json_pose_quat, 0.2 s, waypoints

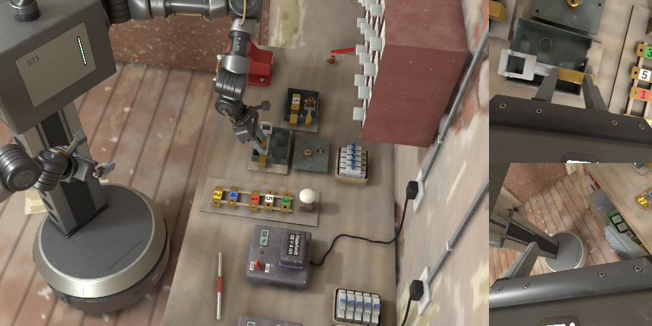R 354 -97 283, -30 69 -66, 94 32 -10, 110. L 539 388 72, 41 29 -87, 57 -82 0, 41. Base. Camera 1265 -528 1431, -41 47 -78, 74 67 1
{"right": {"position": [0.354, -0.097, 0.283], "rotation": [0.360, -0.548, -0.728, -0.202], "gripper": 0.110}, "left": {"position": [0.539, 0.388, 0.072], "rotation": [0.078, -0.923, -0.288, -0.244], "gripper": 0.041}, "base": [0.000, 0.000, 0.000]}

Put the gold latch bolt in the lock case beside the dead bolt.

{"left": {"position": [0.585, 0.390, 0.072], "rotation": [0.076, -0.926, -0.277, -0.245], "gripper": 0.032}}
